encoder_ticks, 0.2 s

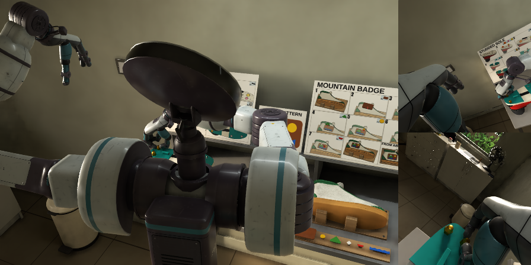R joints 85 -5 -89 61 92 -51 -27, 663 373 208, 1 0 -100, 5 100 0, 2, tips 22 40 133, 27 72 136, 9 55 85. L joints -3 90 57 114 93 -97 24, 453 521 682, 0 0 -100, -100 0 0, 119, tips 21 14 152, 30 -130 154, 6 -130 154. Torso joints 558. Base. Camera -634 -244 1216, 79 26 -56, 24 -97 -10
3016,1988,1039,2742,3089,1464,1744,2,22,40,133,27,72,136,9,55,85,2012,3068,2694,3349,3105,950,2324,119,21,14,152,30,-130,154,6,-130,154,558,0,0,2048

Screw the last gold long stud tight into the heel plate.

3028,2006,1011,2789,3017,1508,1907,0,26,53,128,29,60,129,9,55,83,2011,3069,2693,3349,3104,951,2324,119,21,14,152,30,-130,154,6,-130,154,558,0,0,2048
